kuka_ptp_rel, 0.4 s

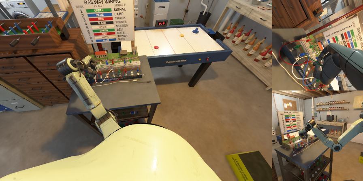R joints -52 36 103 -37 -96 -4, 582 412 145, 35 -32 -88, 86 49 17, 0, tips 23 42 128, 25 68 132, 8 54 75, -14 51 67. Torso joints 548. Base. Camera 101 15 668, 57 12 -81, 20 -98 0

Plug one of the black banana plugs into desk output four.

PTP_REL {A1 1.26, A2 -1.43, A3 -8.39, A4 -8.47, A5 12.18, A6 -7.27}
GRIP(0.2)
